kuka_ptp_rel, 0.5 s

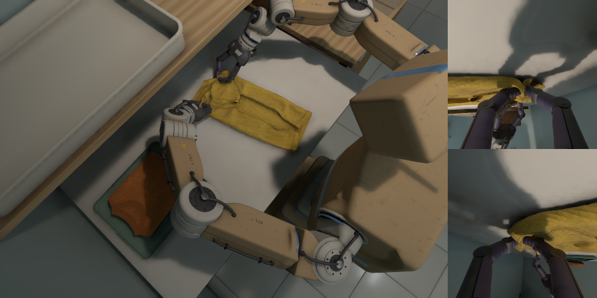R joints 104 13 -89 55 -54 19 -19, 611 -30 22, 29 63 -72, -93 37 -5, 1, tips 0 -11 144, 0 6 143. L joints 121 24 -125 75 -21 31 3, 591 95 22, 27 -64 -72, 94 34 5, 2, tips 0 10 144, 0 -8 143. Torso joints 276. Base. Camera 194 380 826, 27 -24 -93, -78 -63 -6

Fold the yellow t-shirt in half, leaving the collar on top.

R: PTP_REL {A1 0.54, A2 8.39, A3 2.87, A4 14.00, A5 2.84, A6 -1.43, A7 -6.51}
R: GRIP(0.0)
L: PTP_REL {A1 3.86, A2 5.81, A3 0.36, A4 9.41, A5 3.89, A6 -2.62, A7 -8.93}
L: GRIP(0.0)
